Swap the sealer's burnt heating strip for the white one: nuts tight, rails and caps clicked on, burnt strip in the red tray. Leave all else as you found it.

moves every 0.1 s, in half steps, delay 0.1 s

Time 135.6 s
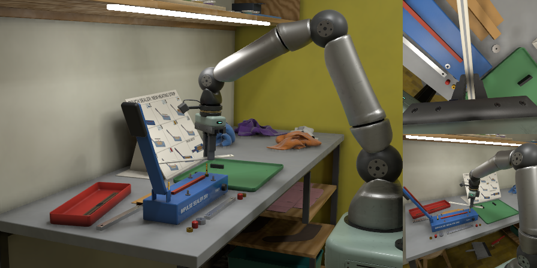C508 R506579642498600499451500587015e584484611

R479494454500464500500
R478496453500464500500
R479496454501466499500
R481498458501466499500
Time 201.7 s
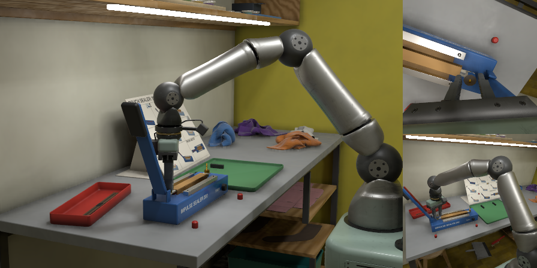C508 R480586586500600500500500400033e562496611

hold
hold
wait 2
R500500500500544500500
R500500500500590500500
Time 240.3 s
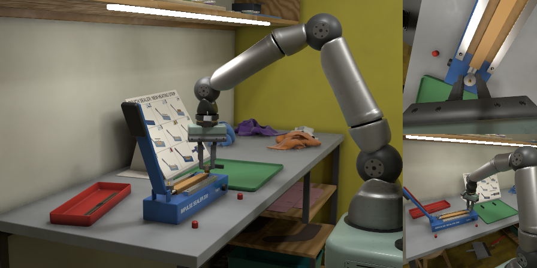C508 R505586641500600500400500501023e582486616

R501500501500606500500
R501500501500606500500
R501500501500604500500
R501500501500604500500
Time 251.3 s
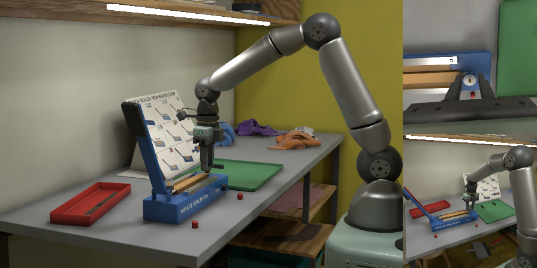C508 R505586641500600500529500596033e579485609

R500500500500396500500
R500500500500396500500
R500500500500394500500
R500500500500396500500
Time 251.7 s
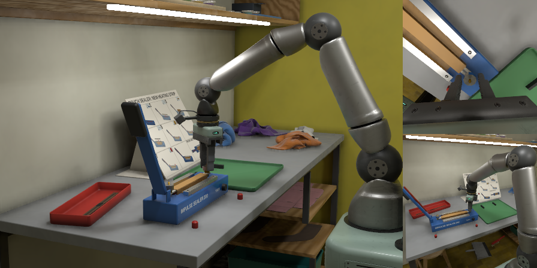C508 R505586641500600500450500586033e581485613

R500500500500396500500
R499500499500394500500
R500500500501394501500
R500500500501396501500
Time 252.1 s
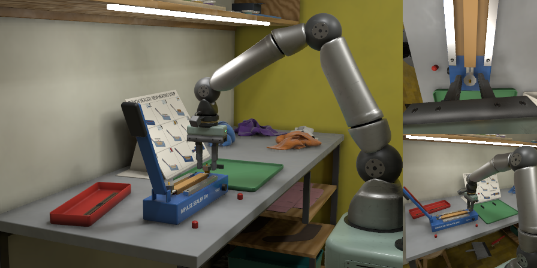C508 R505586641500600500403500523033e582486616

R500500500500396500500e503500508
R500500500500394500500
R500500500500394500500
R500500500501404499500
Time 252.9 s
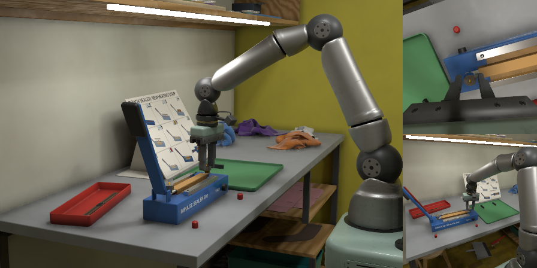C508 R505586641500600500442500418033e584486621

hold
hold
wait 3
R500500500500546500500
R500500500500590500500
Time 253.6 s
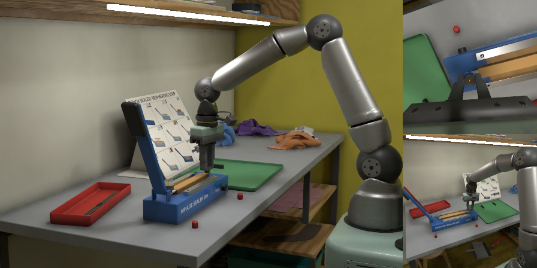C508 R505586641500600500442500418023e584486621

R500500500499602501500
R500500500499604501500
R500500500500604500500
R500500500500604500500
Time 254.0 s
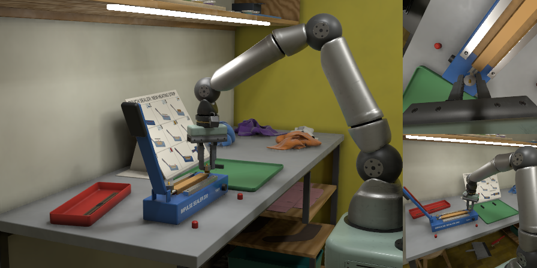C508 R505586641500600500402500479023e582486617

R500500500500604500500
R500500500500604500500
R500500500500604500500
R500500500500604500500
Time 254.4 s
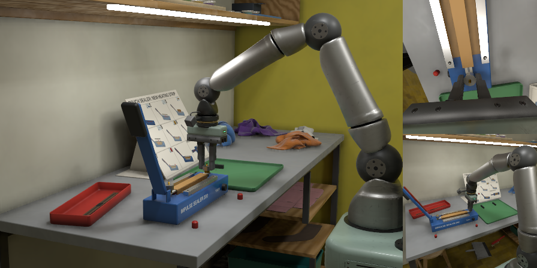C508 R505586641500600500417500556023e581486614

R500500500500604500500
R500500500500604500500
R501500499500604500500
R501500499500600500500
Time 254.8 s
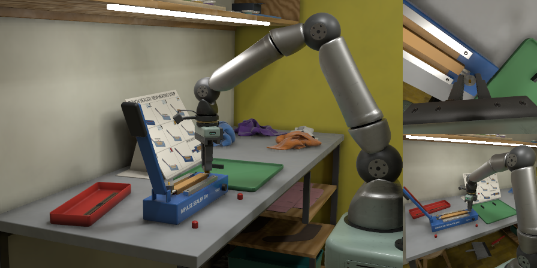C508 R505586641500600500483500599023e580486611

R501500499500578500500
R501500499500556500500
R501500499500546500500
R501500499500544500500
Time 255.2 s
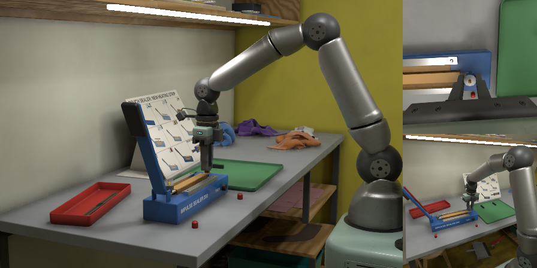C508 R505586641500600500543500590023e579486609

R501500499500542500500
R501500499500542500500
R501500499500544500500
R501500499500544500500
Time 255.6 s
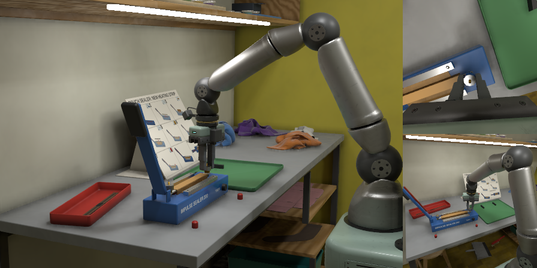C508 R505586641500600500570500572023e578486608

R501500499500544500500
R501500499500542500500
R501500499500528500500
hold
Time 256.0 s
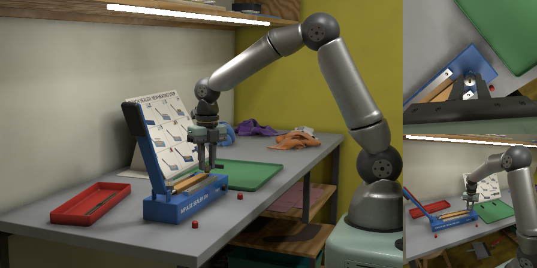C508 R505586641500600500589500546023e578486606

hold
R500500500500502500510
hold
hold
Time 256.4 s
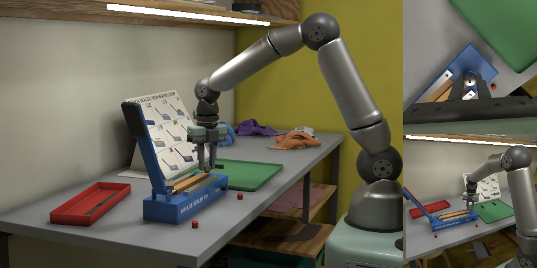C508 R505586641500600500590500543033e578486606

hold
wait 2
R500492500
R500482500
R500472500
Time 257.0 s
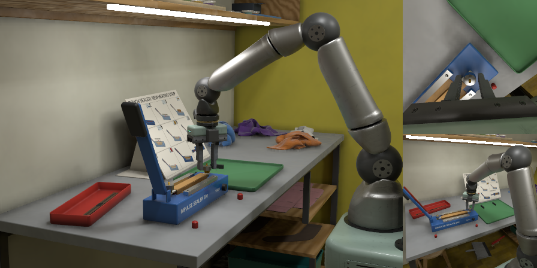C508 R505586641500600500591500542033e578486606

R501468499500498500500
R503476500500484500500
R504486498500470500500
R508494497500466500500
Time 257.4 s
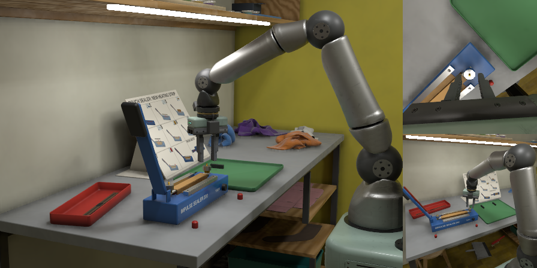C508 R506580641500600500588500547033e581484606

R513498495500464500500
R515502495500464500500
R519506493500464500500
R518508492500464500500
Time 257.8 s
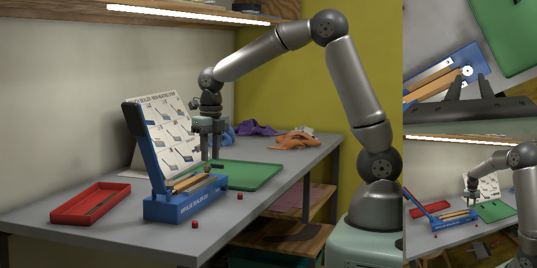C508 R508579640500600500572500569033e584483606

R518510492500464500500
R519510493500464500500
R521510492500464500500
R519512493501464499500
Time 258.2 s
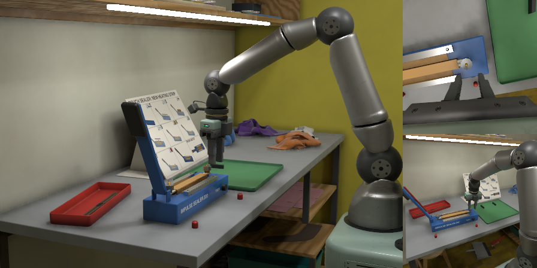C508 R512581638499600500550500587033e587482606

R517512494501464499500
R518514492499464499500
R518512492500464500500
R518512495500464500500
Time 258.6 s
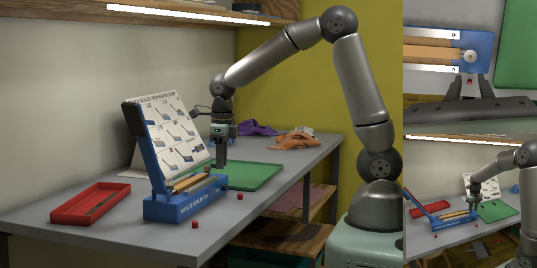C508 R517584636500600500524500597033e590481606

R518512492500464500500
R518514492500466500500
R517514494500466500500
R517514494500464500500
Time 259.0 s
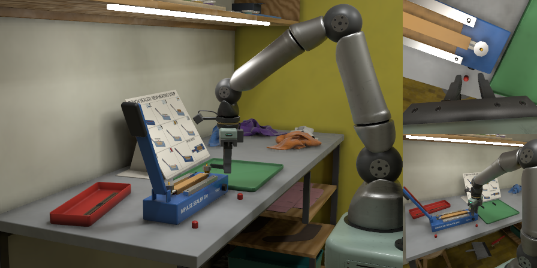C508 R521587635500600500496500600033e592480606

R517514494500464500500
R518512495500464500500
R518514495500464500500
R514514494500464500500
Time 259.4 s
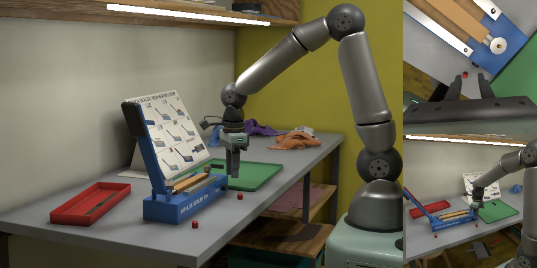C508 R524590633500600500468500595033e594480606

R513514495500464500500
R513512495500464500500
R513510495500464500500
R508510497501466499500
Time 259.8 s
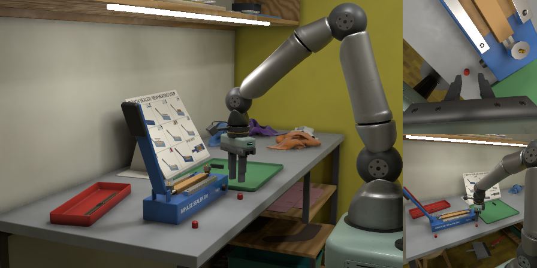C508 R528593632500600500443500582033e595479606

R507508498501466499500
R506508497500464500500
R506508497500464500500
R503506500500464500500
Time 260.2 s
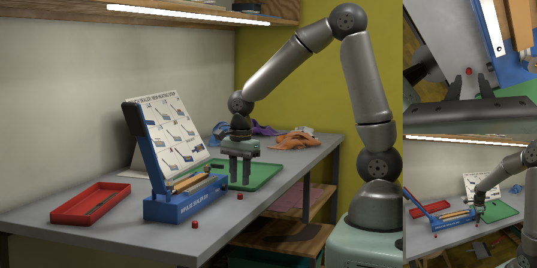C508 R529595631500600500423500564033e596479606

R501504501500466500500
R500502500500478500500
R501500499500488500500
R500500500
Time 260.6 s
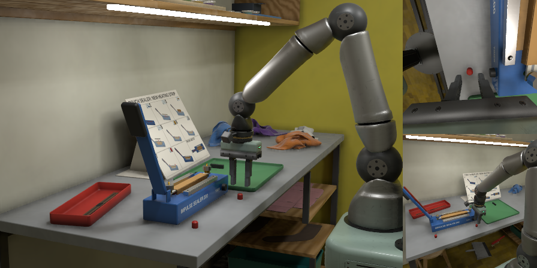C508 R530596631500600500410500544033e595480607

hold
hold
hold
R501516499
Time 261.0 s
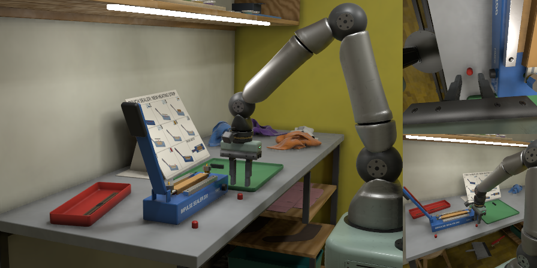C508 R530596631500600500409500542033e595480607

R501534499
R500540500
R500536500
R500524500
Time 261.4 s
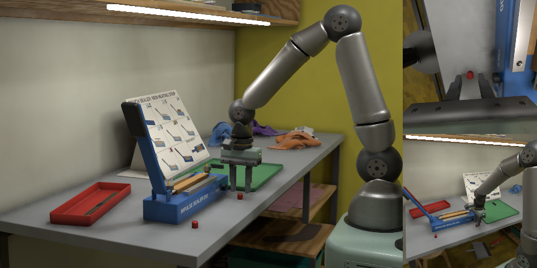C508 R530602631500600500409500542033e592481608

R499512499
R500504500
hold
R500500500500500500467
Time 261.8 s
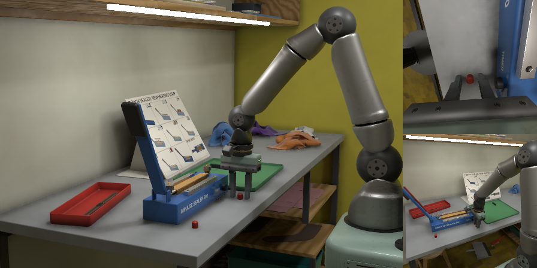C508 R530605631500600500409500542033e589482609

hold
hold
hold
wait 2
R500496500
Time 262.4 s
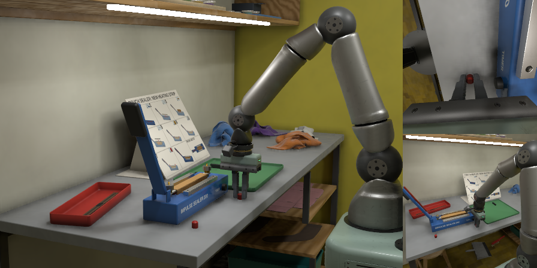C508 R530605631500600500409500542015e589482609

R500490500
R500484500
R499478501
R494460503
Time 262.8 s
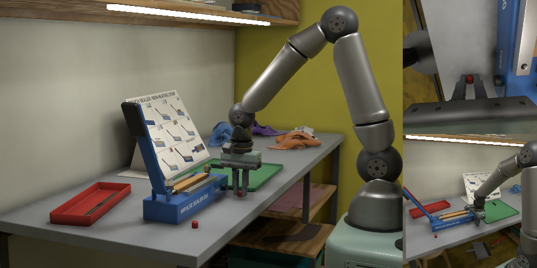C508 R530603631500600500409500542015e591481609

R483444506
R467432513
R447428520
R433434526
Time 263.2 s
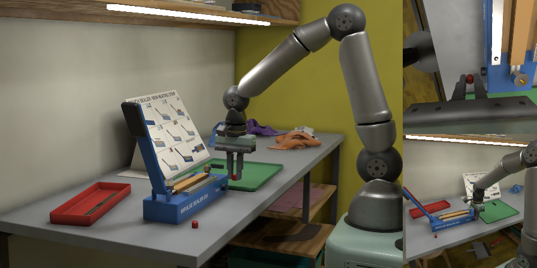C508 R524589633500600500409500542015e595480607

R426444531e461512508
R431458529
R440472521
R462488515
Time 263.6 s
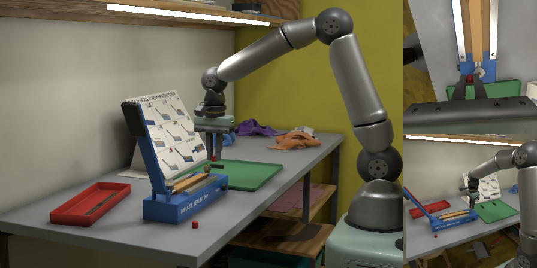C508 R509578639500600500409500541015e587482609

R486500506
R496502502
hold
hold
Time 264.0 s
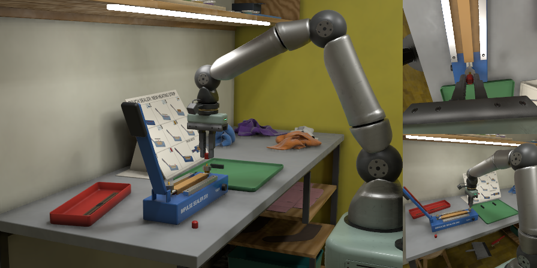C508 R505577641500600500409500542015e584484611

hold
R500508500
R500514500
R500514500
R500510500
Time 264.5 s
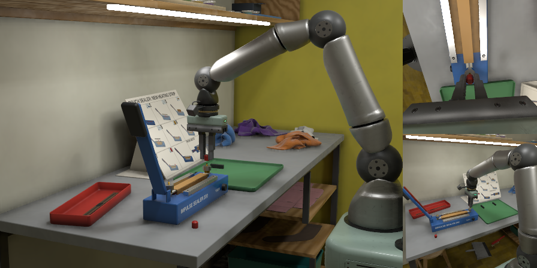C508 R505579641500600500409500542015e583484611

R500510500
R500512500
R500514500
R500516500
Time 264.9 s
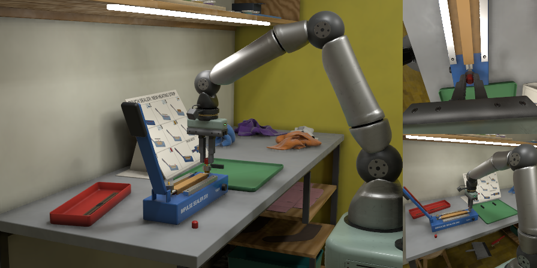C508 R505581641500600500409500542015e582484611

R500514500
R500514500
R500516500
R500514500
R500510500
R500502500
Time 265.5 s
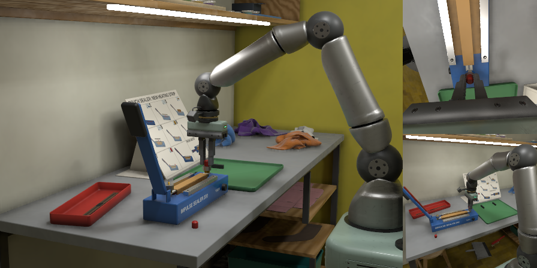C508 R505583641500600500409500542015e582485611

R500498500
R500494500
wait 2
R500496500
R500498500500500500518
hold
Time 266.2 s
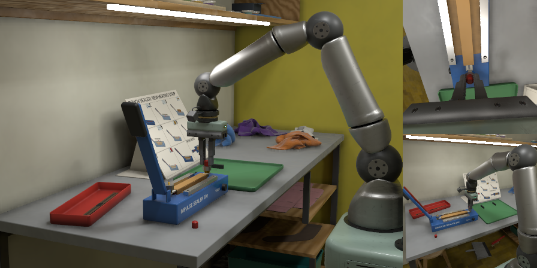C508 R505583641500600500409500542015e582485611

hold
hold
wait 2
R501494501
R501488501
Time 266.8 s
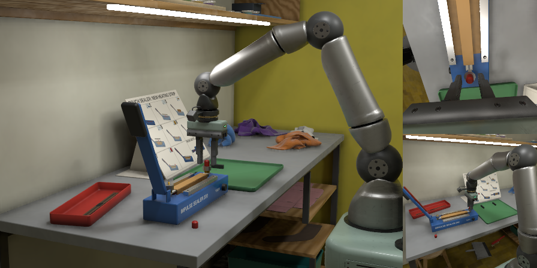C508 R505582641500600500409500542033e582485611

R500478500
R498472493
R497474468
R494482438
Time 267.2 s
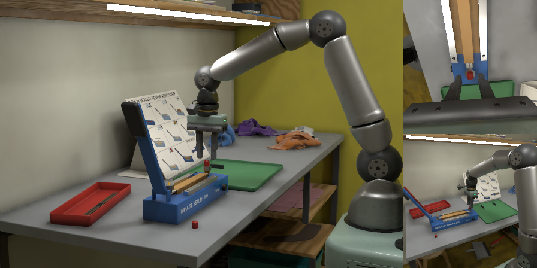C508 R505577640500600500409500542033e583484611

R491494414
R489504399
R489510393
R489514393
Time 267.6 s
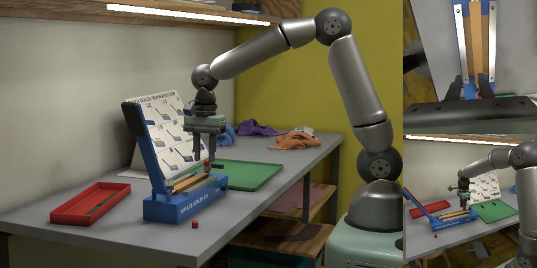C508 R503576620500600500409500542033e585482606

R489518396
R489522396
R489524399
R489528399
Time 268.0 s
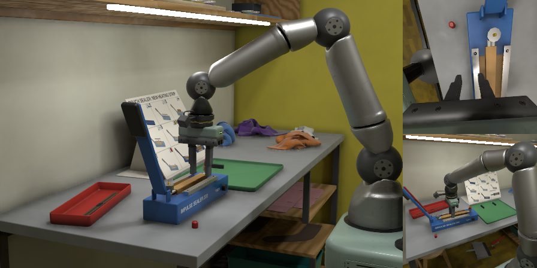C508 R500581596500600500409500542033e583483600

R491534400
R490540404
R492548420
R493550439
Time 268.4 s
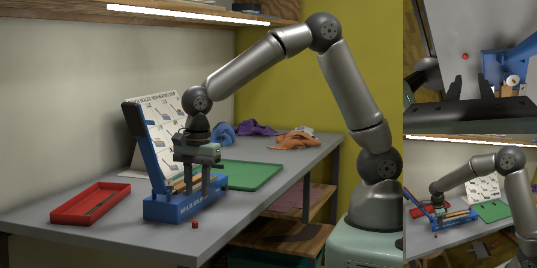C508 R498589575500600501409500542033e576486594

R497536468
R498518490
R500508500
R500502500
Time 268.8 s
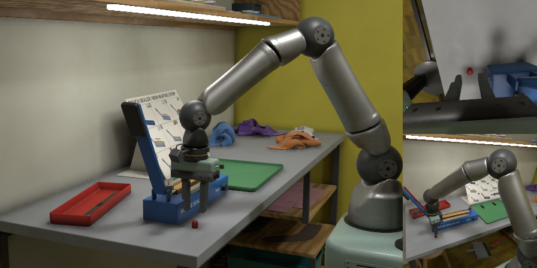C508 R497596568500600500409500542033e571489591

hold
hold
R500516500
R500532500
R500540500
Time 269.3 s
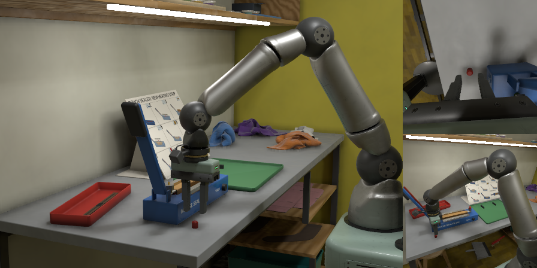C508 R497597568500600500409500542033e570490591

R500536500
R500526500
R500512500
R500504500
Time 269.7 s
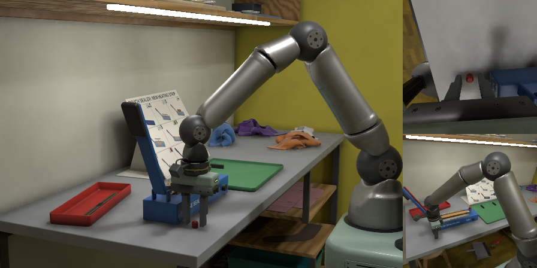C508 R497605568500600500409500542033e567492591

hold
R500500500499500501467
hold
R500500500500500500500
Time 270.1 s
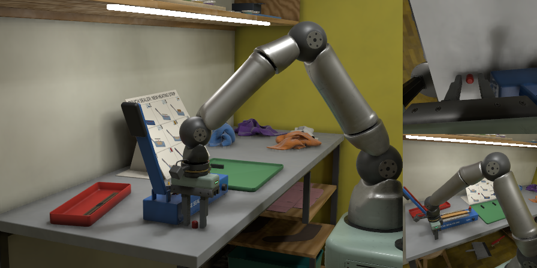C508 R497605568500600500409500542030e567492591

hold
hold
hold
R500496500
R500490500
